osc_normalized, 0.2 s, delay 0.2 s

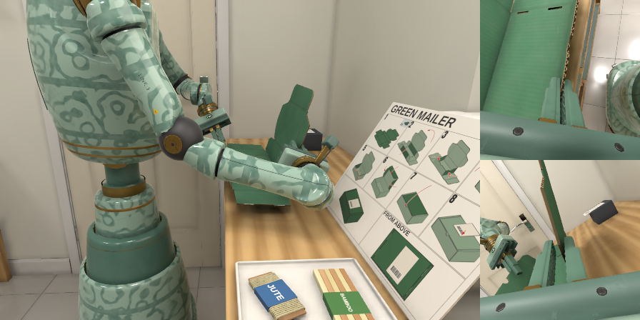R 478 -176 143, 19 97 16, 93 -12 -36, 13. L 307 28 98, 26 -60 -76, -91 11 -40, 3. Base. Camera 188 -922 346, 17 94 -29, 98 -18 0

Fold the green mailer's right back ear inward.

[0.001, -0.135, -0.069, -0.109, 0.215, -0.058, 0.54, 0.017, 0.000, -0.034, 0.007, 0.047, 0.002, 1.00, 0.000, 0.000, 0.000]
